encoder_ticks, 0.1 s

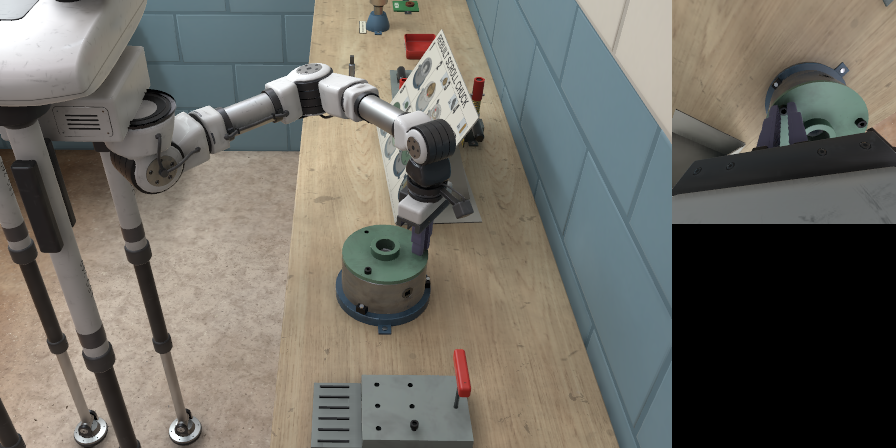R joints -41 94 80 100 84 99 155, 743 -80 121, 0 0 -100, -57 -82 0, 12. Torso joints 621. Base. Camera 610 -1055 957, -2 78 -63, 100 2 0
1581,3119,2958,3185,3006,3175,3813,12,621,0,0,2048

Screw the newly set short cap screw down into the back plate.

1580,3115,2958,3187,3010,3176,3916,22,621,0,0,2048
